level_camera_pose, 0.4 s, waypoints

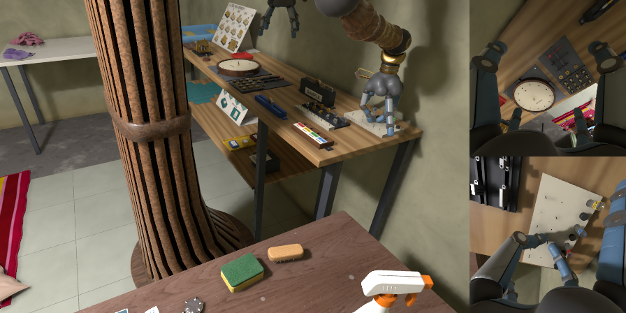R 538 514 1049, 0 100 0, 100 0 -4, 11, tips 0 -15 179, 144 0 160, 0 15 178, -144 0 159. L 221 302 1588, 0 100 0, 50 0 -87, 195, tips 0 110 179, 110 0 179, 0 -110 179, -110 0 179. Base. Camera 1447, 0 55 84, 100 0 0
R634629512500600500600500496011t500500500i500500500m500500500r500500500 L555575647500600500550500413195t500500500i500500500m500500500r500500500 B500500500

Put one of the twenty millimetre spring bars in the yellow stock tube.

R634629512500600500600500496000t500508500i502500498m500493500r498500498
